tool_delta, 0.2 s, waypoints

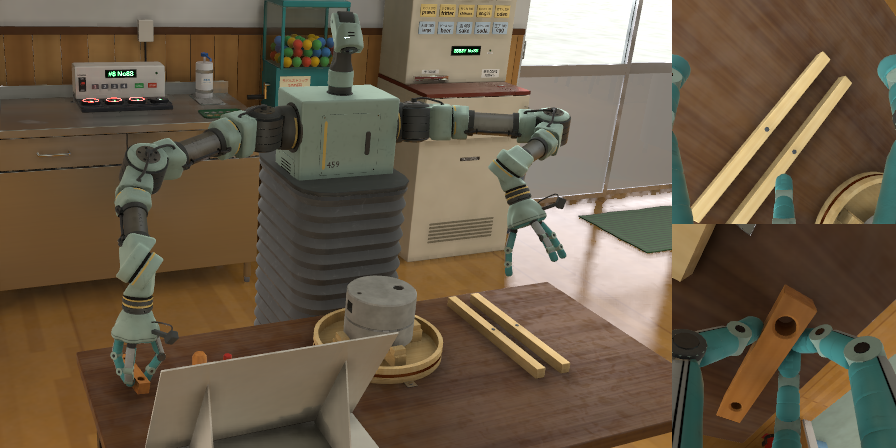R -353 919 1457, -5 99 -12, -85 -11 -52, 16, tips 0 -26 147, 9 8 143, -5 8 144. L 542 757 1822, 36 82 -45, 7 -50 -86, 142, tips 0 82 146, 71 -41 147, -71 -41 147. Base. Camera 958, 2 36 93, 100 -7 0

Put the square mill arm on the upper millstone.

R504479469501499513485t500516494i500492498m502487496 L500500500t500499500m500501500 B500500500
